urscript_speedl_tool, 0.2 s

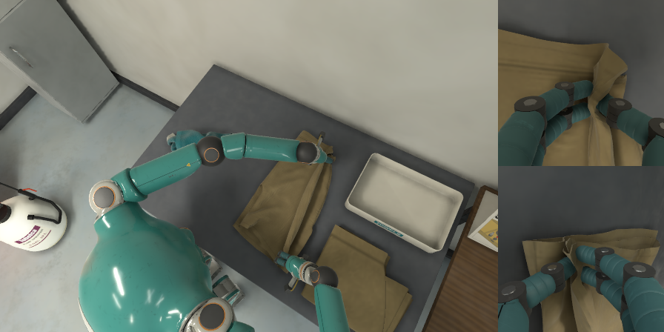R -3 1124 124, -49 81 31, -68 -58 44, 0, tips 0 -12 145, 12 3 146, -12 4 146. L 160 1134 512, 31 88 35, 82 -7 -56, 0, tips 0 21 143, 12 3 145, -12 4 143. Base. Camera 1170, -9 92 39, 99 10 0

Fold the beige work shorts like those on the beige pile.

speedl(in_tool([0.000, -0.002, -0.006, 0.00, 0.00, 0.00]), a=5) # right
rq_move(206) # right
set_thumb([0.000, -0.177, 0.057]) # right
set_index([0.000, 0.162, 0.040]) # right
set_middle([0.000, 0.165, 0.045]) # right
speedl(in_tool([0.000, 0.010, 0.000, -0.03, 0.06, 0.02]), a=5) # left
rq_move(189) # left
set_thumb([0.000, 0.152, 0.045]) # left
set_index([0.000, -0.194, 0.043]) # left
set_middle([0.000, -0.179, 0.039]) # left
set_base([0.000, 0.000, 0.00])
